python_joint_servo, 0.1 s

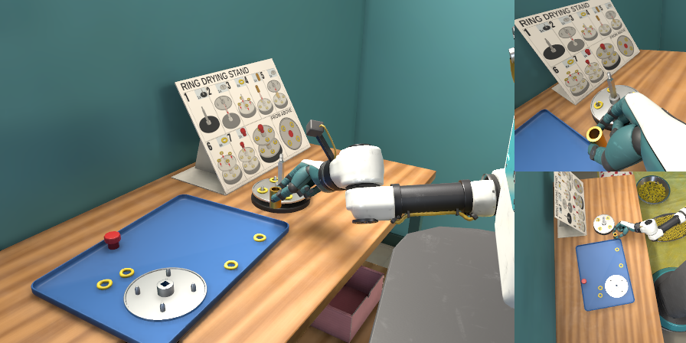R joints -22 41 111 -18 -48 134, 434 -438 80, 75 17 -64, 23 -97 0, 9, tips 15 29 124, 15 63 125, 7 44 68, -10 40 60, -21 39 55. Torso joints 356. Base. Camera 137 380 502, 36 -85 -39, -92 -39 0
arm.servo_j([-0.387, 0.708, 1.936, -0.313, -0.834, 2.344])
arm.gripper.move(0.009)
arm.move_thumb(0.015, 0.029, 0.124)
arm.move_index(0.015, 0.063, 0.125)
arm.move_middle(0.007, 0.044, 0.068)
arm.move_ring(-0.010, 0.040, 0.060)
arm.move_little(-0.021, 0.039, 0.055)
torso.move(0.356)
base.move(0.000, 0.000, 0.000)

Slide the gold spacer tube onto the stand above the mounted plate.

arm.servo_j([-0.372, 0.876, 1.940, -0.215, -0.937, 2.465])
arm.gripper.move(0.000)
arm.move_thumb(0.017, 0.049, 0.118)
arm.move_index(0.018, 0.043, 0.118)
arm.move_middle(0.007, 0.044, 0.066)
arm.move_ring(-0.010, 0.041, 0.057)
arm.move_little(-0.021, 0.039, 0.053)
